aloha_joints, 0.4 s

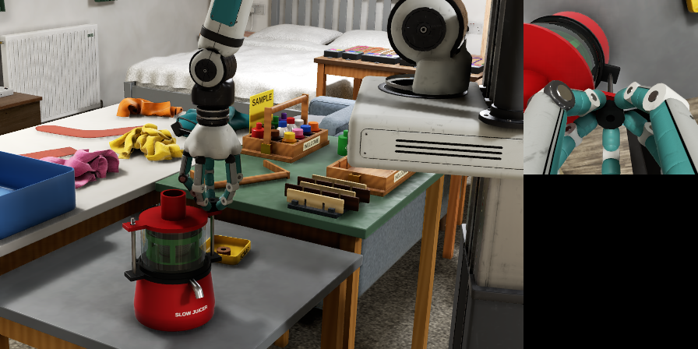R joints 7 31 132 -1 16 170, 428 -48 219, 0 0 -100, -100 -5 0, 26, tips 0 -21 146, 19 -7 147, 12 16 147, -12 18 146, -21 -6 147. Torso joints 839. Base. Camera 100 1291 712, 16 -94 -31, -98 -18 3
[0.130, 0.549, 2.305, -0.013, 0.287, 2.971, 0.17, 0.000, -0.021, 0.146, 0.019, -0.007, 0.147, 0.012, 0.016, 0.147, -0.012, 0.018, 0.146, -0.021, -0.006, 0.147, 0.839, 0.000, 0.000, 0.000]

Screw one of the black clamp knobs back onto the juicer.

[0.136, 0.547, 2.306, -0.003, 0.290, 2.886, 0.20, 0.000, -0.023, 0.146, 0.021, -0.008, 0.146, 0.014, 0.018, 0.147, -0.013, 0.019, 0.146, -0.023, -0.007, 0.146, 0.839, 0.000, 0.000, 0.000]
